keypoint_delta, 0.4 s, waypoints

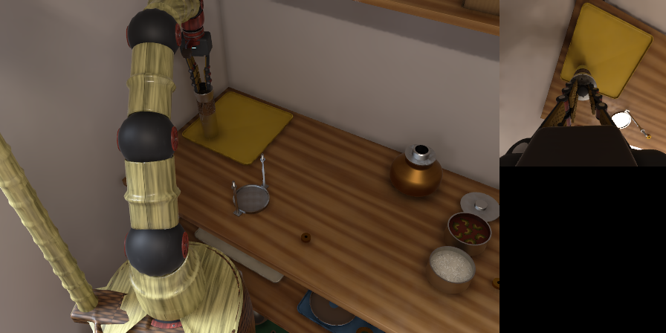R -215 921 1285, 1 100 -1, 98 -1 -18, 21. Base. Camera 1141, -5 72 70, 100 7 0

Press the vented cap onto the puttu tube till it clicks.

R501495499519500496477501504 B500500500
